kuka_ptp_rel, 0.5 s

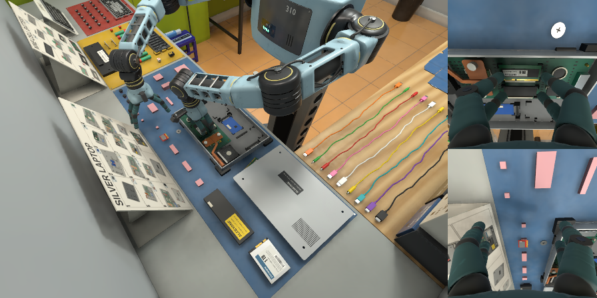R joints 82 38 -94 76 -86 74 39, 558 -185 67, 0 17 -98, -100 4 0, 112, tips 19 -66 131, 19 66 131, -19 66 131, -19 -66 131. L joints 88 2 -109 75 -77 74 -21, 421 -48 38, -17 1 -99, -3 -100 0, 55, tips 18 36 131, 19 -36 131, -19 -35 131, -19 34 131. Torso joints 688. Base. Camera 703 467 750, -33 -44 -84, -78 62 -2

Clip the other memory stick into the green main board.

R: PTP_REL {A1 0.00, A2 0.04, A3 -0.01, A4 0.09, A5 -0.03, A6 -0.02, A7 0.05}
L: PTP_REL {A1 2.91, A2 2.23, A3 0.72, A4 4.06, A5 0.85, A6 1.67, A7 4.42}
L: GRIP(56.1)
